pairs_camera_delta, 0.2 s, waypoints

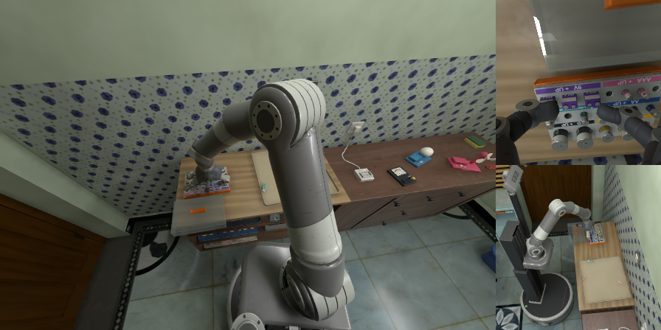R -177 96 837, -4 52 85, -100 -1 -4, 48, tips 0 -37 159, 30 124 157, 0 35 160, -30 122 159. Base. Camera 1651, 0 -63 -78

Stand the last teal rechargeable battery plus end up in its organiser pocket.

position x=+32 y=-1 z=+2 rotation rx=-1.0 ry=-5.7 rz=-6.3 grip=+1 thumb thumb_x=+0 thumb_y=+0 thumb_z=-1 index index_x=+0 index_y=+0 index_z=+0 middle middle_x=+0 middle_y=+0 middle_z=+0 ring ring_x=+0 ring_y=+3 ring_z=-3 | base forward=+0 left=+0 turn_left=+0.0
